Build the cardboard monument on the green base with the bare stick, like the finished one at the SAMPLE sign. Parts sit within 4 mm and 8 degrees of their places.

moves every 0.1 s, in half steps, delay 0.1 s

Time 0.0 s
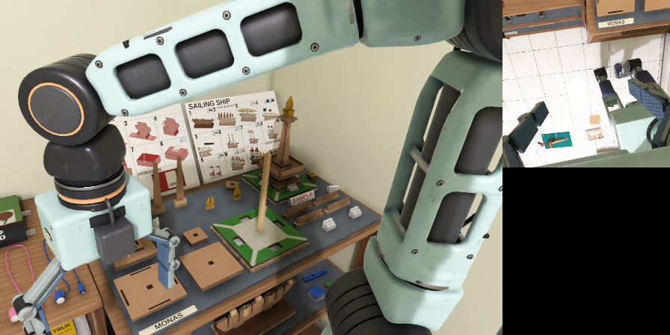C528 R462589323500600500572500570138e547491319

hold
R500494500
R500480500e500482500
R500464500e500464500
R500454500e500456500
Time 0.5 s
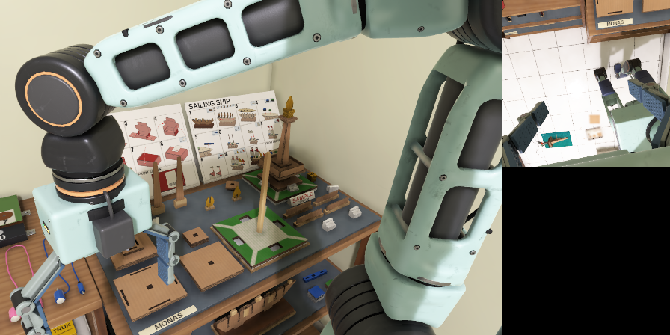C528 R462584323500600500572500570138e547488319

R500450500e502456500
R500454500e502458500
R500464500e498460500
R500480500e496466501
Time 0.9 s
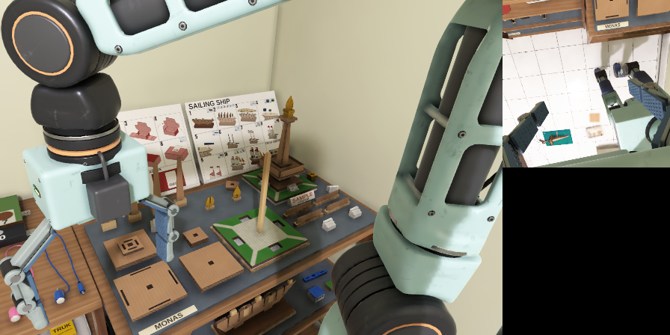C528 R462574323500600500572500570138e547478319

hold
hold
hold
hold
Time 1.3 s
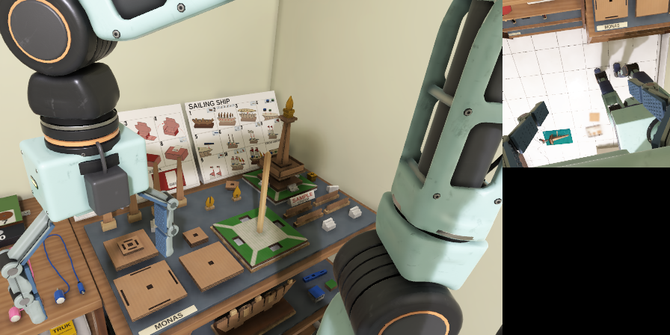C528 R462574323500600500572500570138e547476319

hold
B500499499
B501495498
B502489497
B503484495
B504479493
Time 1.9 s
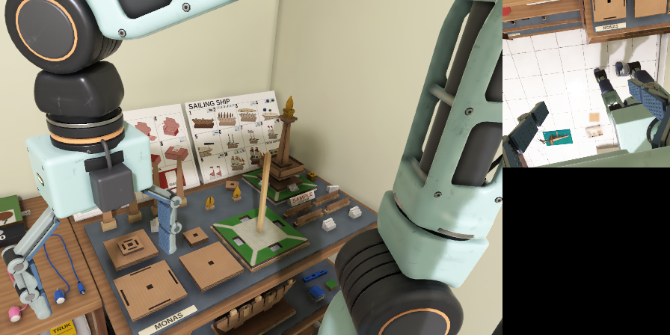C528 R464574326500600501572500569138e549476322

B505475491
B505472490
B505469488
B506467488
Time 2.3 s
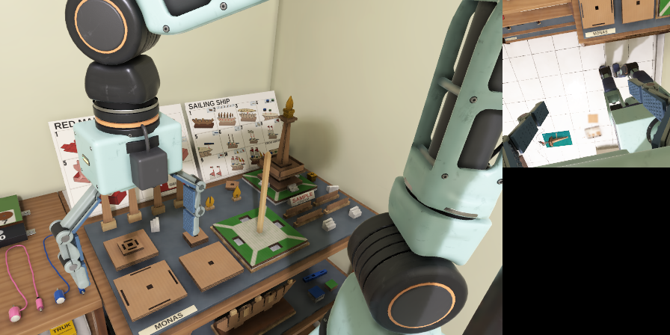C528 R471574338500600500574500567138e557476332

B507464487
B507464487
B506464487
B506464488
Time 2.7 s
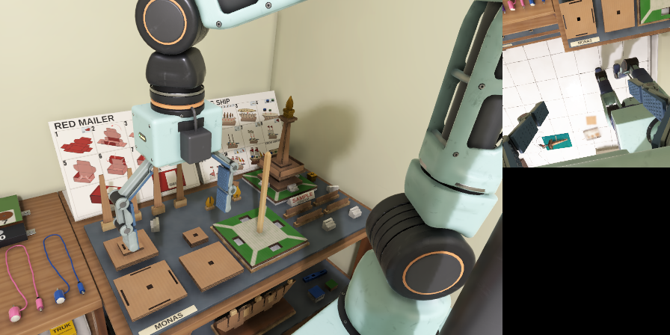C528 R482574354500600500577500564138e567476344

B506464488
B506467488
B505470489
B505473490
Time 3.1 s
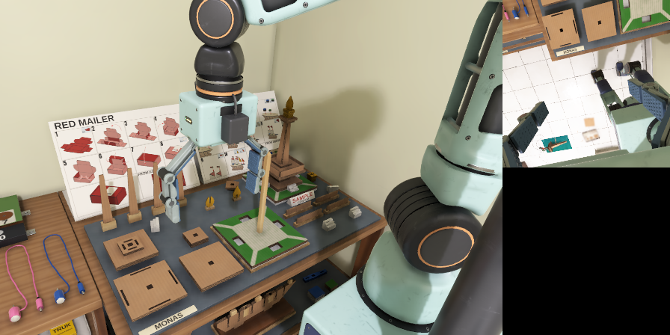C528 R492574369500600500579500561138e577476356

B504478492
B504482494
B503486495
B502491497
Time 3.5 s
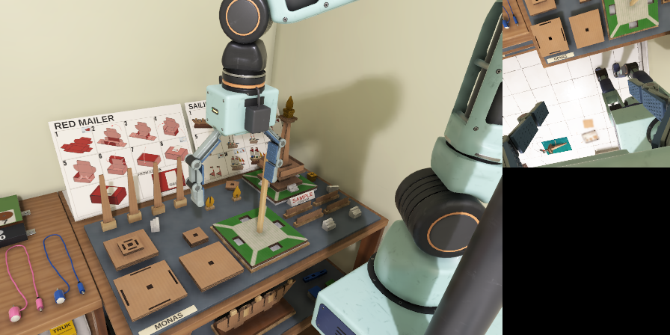C528 R499574378500600500580500560138e582476362

hold
hold
hold
hold
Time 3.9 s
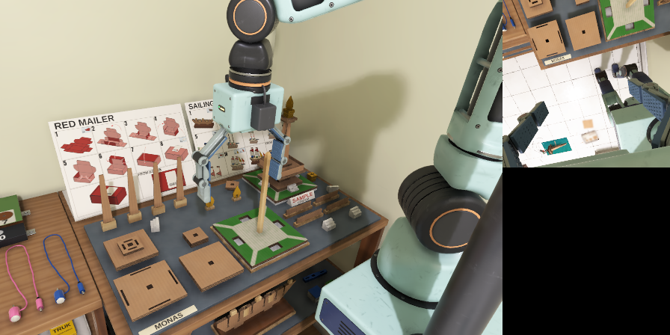C528 R500574379500600500581500559138e583476363

hold
R507502511500500500460
R516510523500500500460
R530530544500500500460
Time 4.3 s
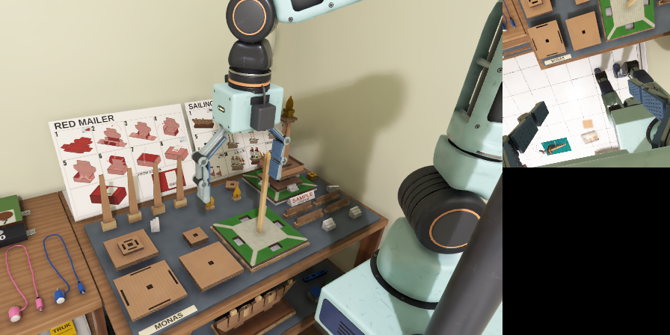C528 R501574381500600500581500559134e584476363

R540550560500500500460
R546564569500500500460
R548572574500500500460
R550576576500500500464
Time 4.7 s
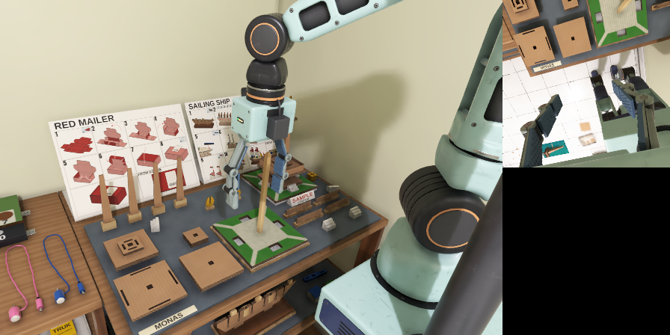C528 R510586394500600500580500559080e583476364

R550576576
R552576575
R553574577
R552570575
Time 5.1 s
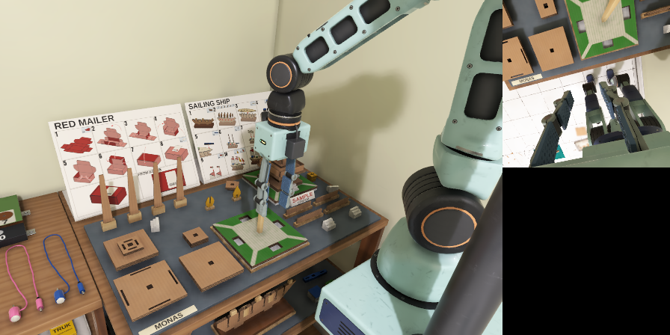C528 R522603411500600499580501559052e573477368

R557570576
R561568579
R563562579502500501500
R568558582
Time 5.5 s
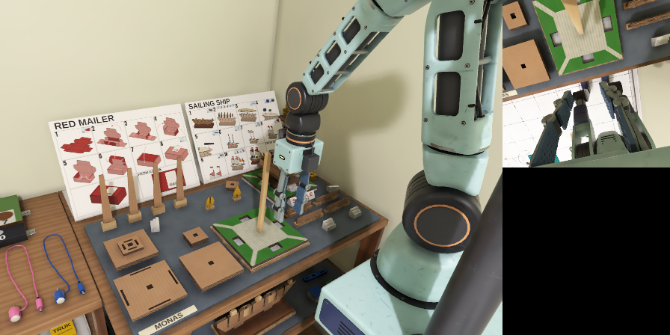C528 R535618427500600499580500560052e560480379

R570554581
R574550580504500499500
R576546578
R580544579
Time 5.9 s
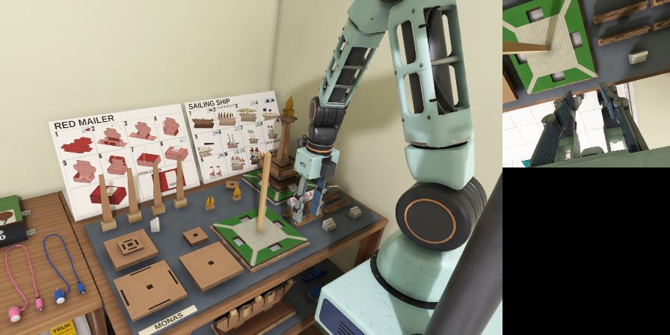C528 R551630445500600500580500560052e556487397

R577542577
R569540567
R557538556
R541534539
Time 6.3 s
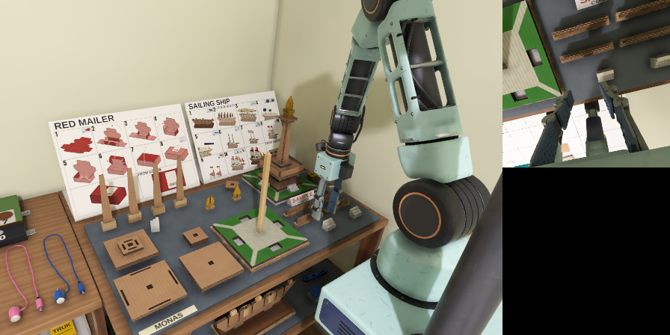C528 R567639460500600500580500560052e560495414

R525528525
R509514510
R503504503
hold
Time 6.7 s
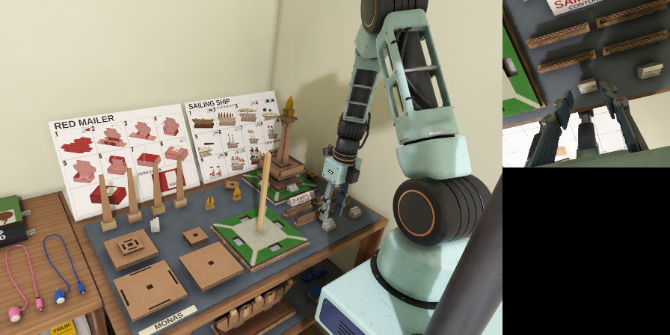C528 R572644465500600500580500560052e562498418

hold
R502512500
R504526501
R505530503
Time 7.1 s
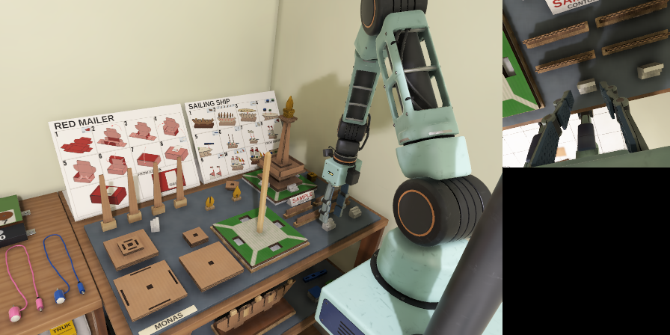C528 R572646465500600501580500560052e563500420

R502528500
R500518500
R500512500
R498506500
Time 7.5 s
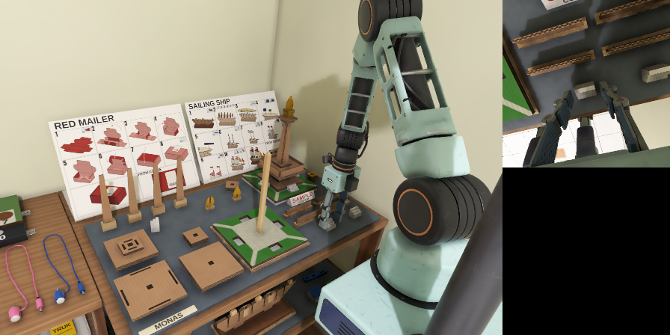C528 R573651465500600501580500560052e563503424

hold
hold
hold
R502500500500500500480
hold
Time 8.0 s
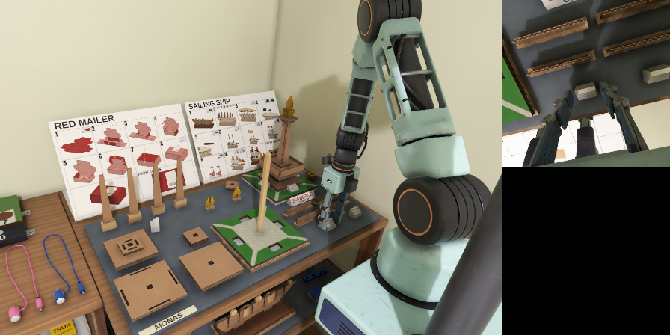C528 R573651465500600501580500560051e563503424

R500500500
hold
hold
hold
R500496500500500500496
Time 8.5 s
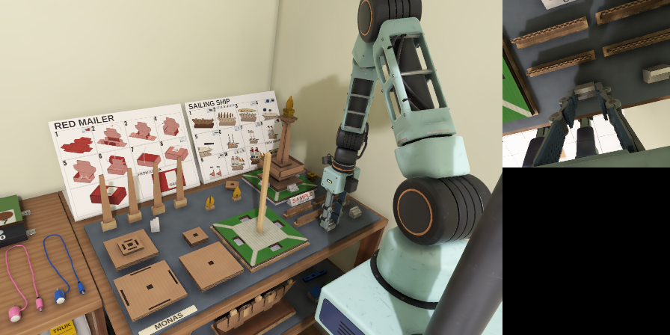C528 R573651465500600501580500560035e563503424

R500488500
R492478494
R479470483
R459470467
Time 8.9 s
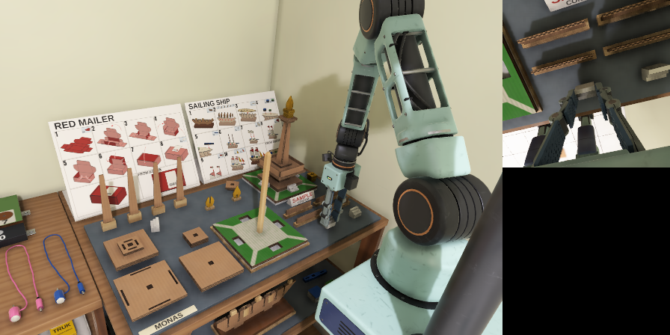C528 R571647463500600501580500560035e562500420

R433472449e456472447
R416480437
R406486431501500504500
R405490433500500508500
